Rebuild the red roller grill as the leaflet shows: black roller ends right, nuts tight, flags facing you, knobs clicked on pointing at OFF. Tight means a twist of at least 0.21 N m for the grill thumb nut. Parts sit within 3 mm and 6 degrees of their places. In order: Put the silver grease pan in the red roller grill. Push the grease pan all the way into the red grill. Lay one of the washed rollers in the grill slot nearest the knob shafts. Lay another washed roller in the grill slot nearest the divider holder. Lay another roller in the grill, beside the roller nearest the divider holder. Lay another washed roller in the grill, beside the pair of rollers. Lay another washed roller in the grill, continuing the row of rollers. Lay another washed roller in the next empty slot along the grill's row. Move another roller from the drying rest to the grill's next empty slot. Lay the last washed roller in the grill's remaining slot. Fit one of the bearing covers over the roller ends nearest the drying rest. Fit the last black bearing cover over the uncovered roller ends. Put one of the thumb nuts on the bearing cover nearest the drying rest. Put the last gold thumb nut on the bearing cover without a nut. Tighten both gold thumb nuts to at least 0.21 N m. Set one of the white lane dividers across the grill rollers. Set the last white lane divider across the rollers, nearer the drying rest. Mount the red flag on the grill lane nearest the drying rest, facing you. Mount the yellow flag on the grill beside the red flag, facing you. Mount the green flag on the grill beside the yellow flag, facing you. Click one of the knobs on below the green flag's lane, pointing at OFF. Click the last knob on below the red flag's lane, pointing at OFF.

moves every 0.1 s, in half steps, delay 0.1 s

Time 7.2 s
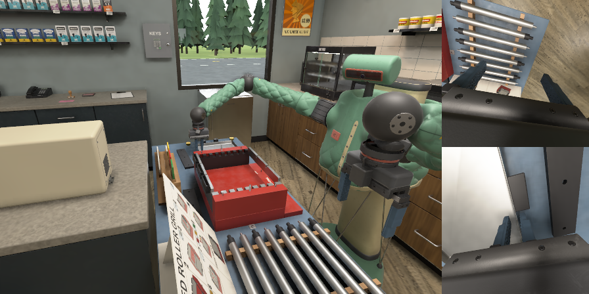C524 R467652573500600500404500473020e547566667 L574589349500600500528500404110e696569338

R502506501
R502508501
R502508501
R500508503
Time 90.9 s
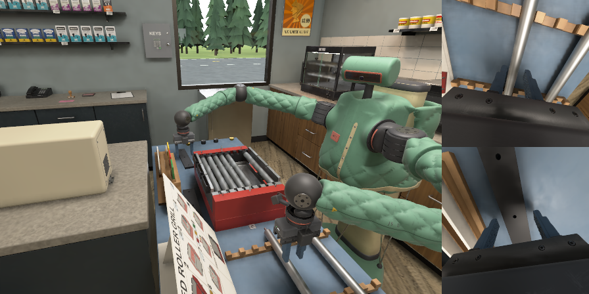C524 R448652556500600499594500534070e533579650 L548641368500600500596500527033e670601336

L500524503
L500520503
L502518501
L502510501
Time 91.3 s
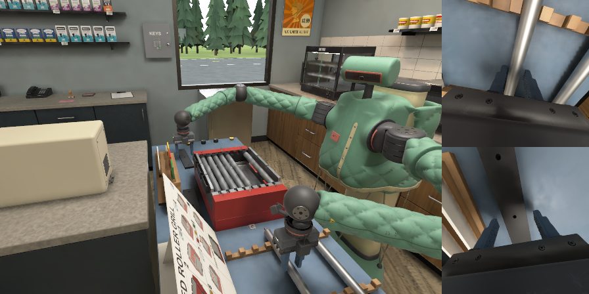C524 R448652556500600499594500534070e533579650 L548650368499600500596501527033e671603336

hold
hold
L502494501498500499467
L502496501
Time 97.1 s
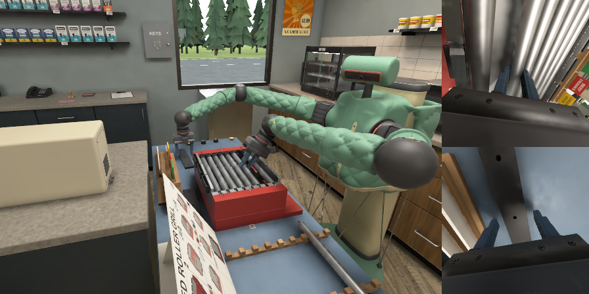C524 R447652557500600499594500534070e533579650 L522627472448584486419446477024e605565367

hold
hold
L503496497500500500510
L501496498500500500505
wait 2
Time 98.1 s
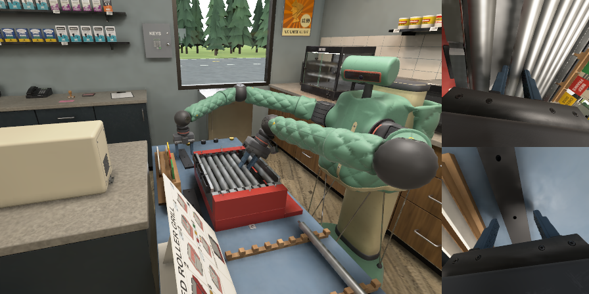C524 R448652557500600499594500534070e533579650 L522627472448584486419446477029e604565367

hold
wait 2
L514478502
L523458504e506478502
L523448504
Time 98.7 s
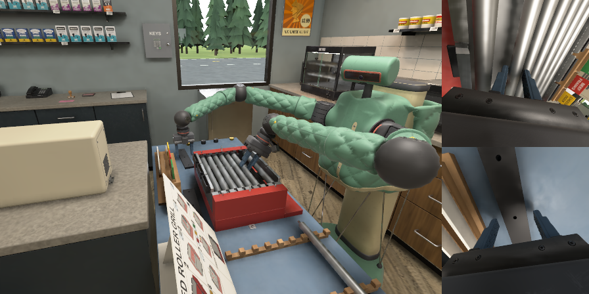C524 R447652557500600499594500534070e533579650 L524625472448584486419446477029e605564367

L518450497500500500504
L523450477501500496500
L529450451502500491500
L546460420503500487500e579506446
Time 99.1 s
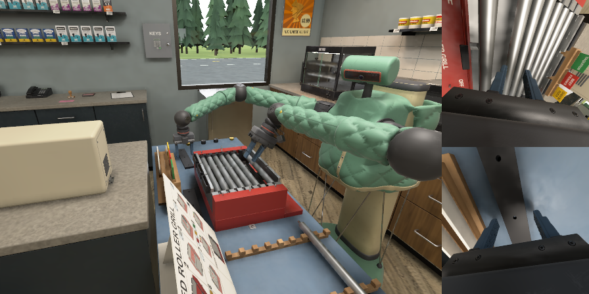C524 R447652557500600499594500534070e533579650 L529614469449585486418448477033e610559365

L561476397504500483500e601516436
L566488385506500481500e610530434
L566498382506500481500e612542439
L566508382506500481500e611548446
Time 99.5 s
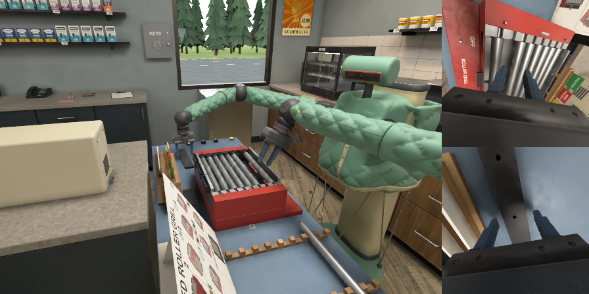C524 R448652556500600499594500534070e533579650 L539610450459590489413457476033e632561352

L567512381504500480500e610548453
L565514386504500480500e601546463
L566516385504500480500e600548471
L567520383504500480500e600546476
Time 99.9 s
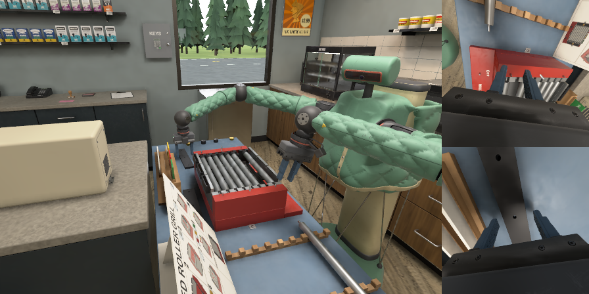C524 R448652556500600499594500534070e533579650 L555613421474596493407473474033e658571341

L566520385504500480500e591542484
L566520385504500480500e587540488
L563522391504500480500
L558522397503498481500
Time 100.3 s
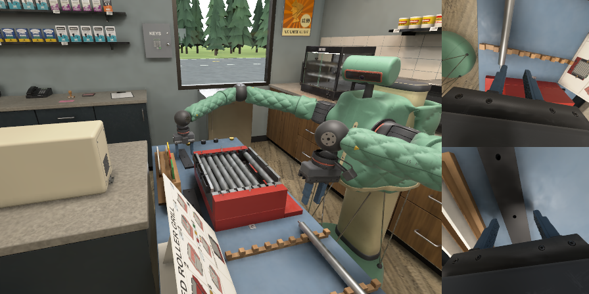C524 R448652556500600499594500534070e533579650 L569618396488599498404488474033e682581336

L550518409503498484500
L538510435502500489500
L527506457501500493500
L513500482498500496500
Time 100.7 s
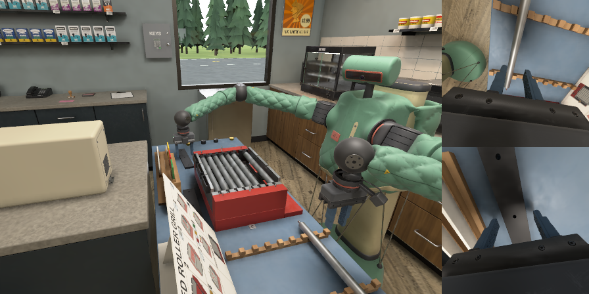C524 R448652556500600499594500534070e533579649 L579622378499600501404499473033e696588336

hold
hold
L500498503
hold
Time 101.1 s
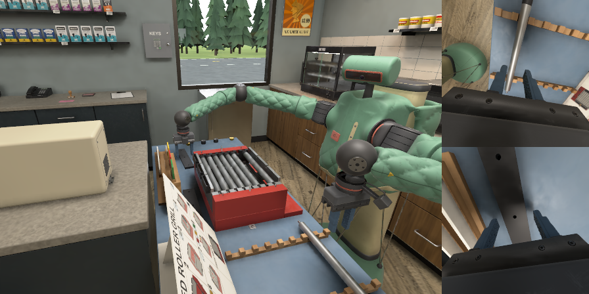C524 R448652556500600499594500534070e533579649 L580622376500600500404500473033e698589336

hold
L500496506
hold
L500494506
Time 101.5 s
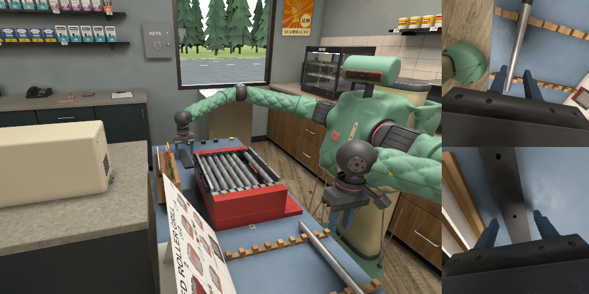C524 R448652556500600499594500534070e533579649 L580622376500600500404500473033e698589336

hold
hold
hold
L502522501
L503550503
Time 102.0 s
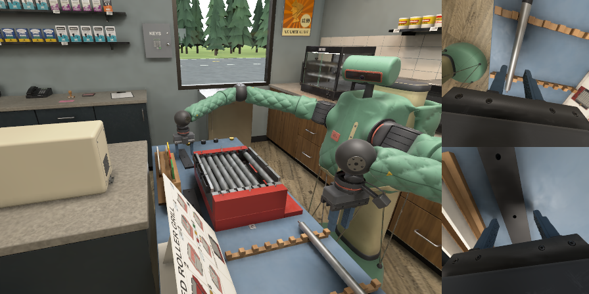C524 R448652556500600499594500534070e533579649 L580622377500600500404500473033e697589336

L503576503
L503592503500498500500
L503580503
L502558504e493504499
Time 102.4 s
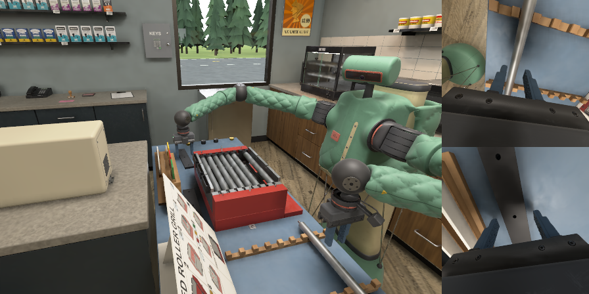C524 R448652556500600499594500534070e533579649 L580638377500600500404500473033e699592336

L502538504e490498499
L502524501
L502520501
L502516501
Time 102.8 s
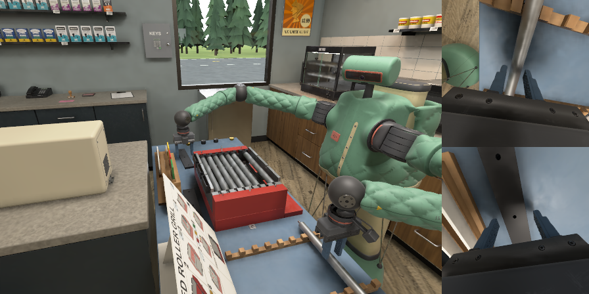C524 R448652556500600499594500534070e533579649 L580649377500600500404500472033e700593336

L502510501
hold
hold
L500494503500500500467
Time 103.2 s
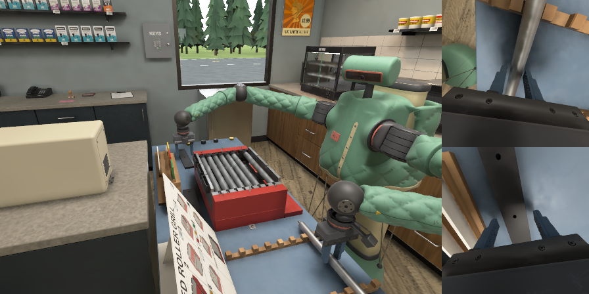C524 R448652556500600499594500534070e533579649 L580652377500600500404500472033e700594336

hold
hold
hold
hold
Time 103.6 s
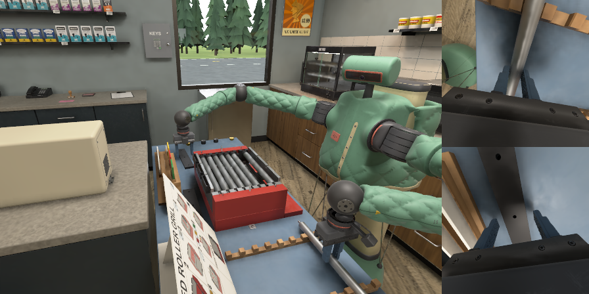C524 R448652556500600499594500534070e533579649 L580652377500600500404500472024e700594336

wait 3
L502474501
L502446504
L499418507500496500500
L495396514500490500500
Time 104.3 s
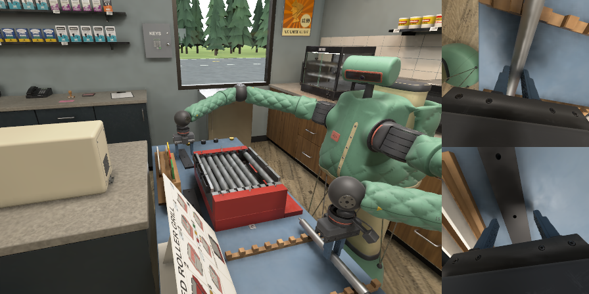C524 R448652556500600499594500534070e533579649 L580646377500600500404500472024e700593336

L486382531500474500500
L478386547500460500500e440454498
L470404562500446500500
L467422572500436500500
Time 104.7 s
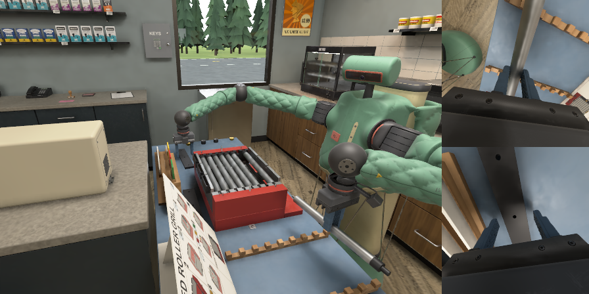C524 R448652556500600499594500534070e533579649 L577624383500600500411500455024e693587336

L464442578500434500500
L464460575500434500500
L464472575500434500500e419458511
L465478576500434500500e422456514
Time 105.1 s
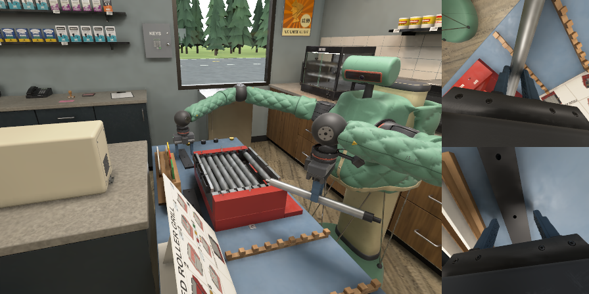C524 R448652556500600499594500534070e533579649 L569611398500600500443500418024e677578337

L464484578502432501500e418460518
L465490573502432501500e422466519
L465492573500432500500e419466523
L464494575500432500500e415466527
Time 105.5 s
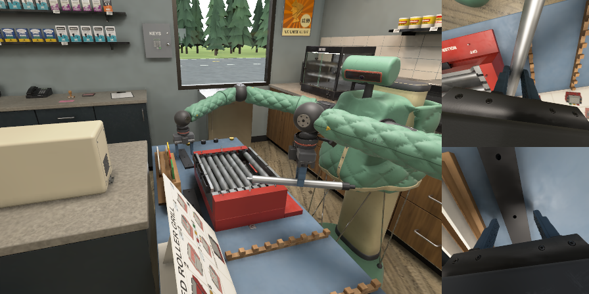C524 R448652556500600499594500534070e533579649 L561608415500600500491500400024e662569340

L464494575502434501500e418466530
L464494575502432501500e420464534
L464494575502432501500e420464537
L465492573500434500500e420466539
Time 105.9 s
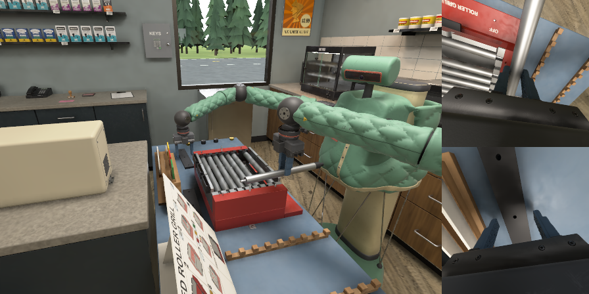C524 R448652556500600499594500534070e533579650 L553608431500600500542500409024e646560346

L465494576500432500500e421464542
L465498573500432500500e424468545
L464498572502434501500e427468548
L465500573500434503500e427470550
